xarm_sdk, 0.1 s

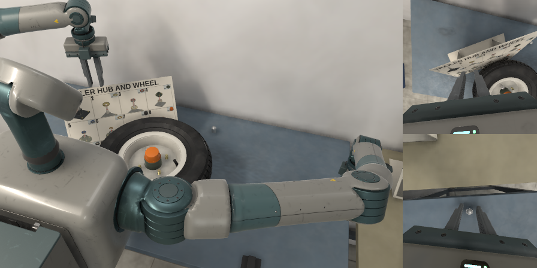R 551 -693 25, -1 0 -100, -98 21 1, 39. L 560 218 323, 0 0 -100, 34 -94 0, 27. Base. Camera -279 -412 1086, 67 20 -72, 29 -96 1
right.set_servo_cartesian([551.2, -692.9, 24.8, 179.7, 0.0, -102.0])
right.set_gripper_position(262)
left.set_servo_cartesian([560.0, 218.4, 323.0, -179.8, -0.2, 20.0])
left.set_gripper_position(177)
base.move(0.0, 0.0, 0.0)

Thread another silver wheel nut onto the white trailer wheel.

right.set_servo_cartesian([551.2, -693.6, 24.1, 180.1, 0.0, -102.0])
right.set_gripper_position(3)
left.set_servo_cartesian([560.1, 218.2, 323.0, -179.8, -0.1, 20.0])
base.move(-0.2, 0.0, 0.0)
